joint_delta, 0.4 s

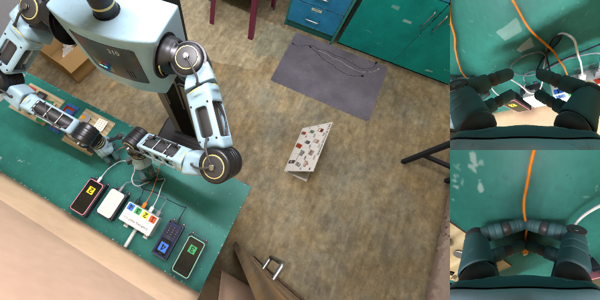R joints 59 38 -106 112 52 -70 35, 316 -106 795, 0 0 -100, 64 76 0, 0, tips 19 -5 109, 19 6 109, -19 6 108, -19 -6 108. L joints 71 43 -110 129 41 -68 -27, 336 80 875, 24 -14 -96, 57 82 2, 28, tips 19 22 109, 19 -22 109, -19 -22 109, -19 22 109. Torso joints 774. Base. Camera 424 477 1774, -30 -13 -95, -38 93 -1

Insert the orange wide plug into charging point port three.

R500500500500500500500516t500488500i500512500m500512501r500488501 L500500500500500500500489t500495499i500506499m500506499r500494499
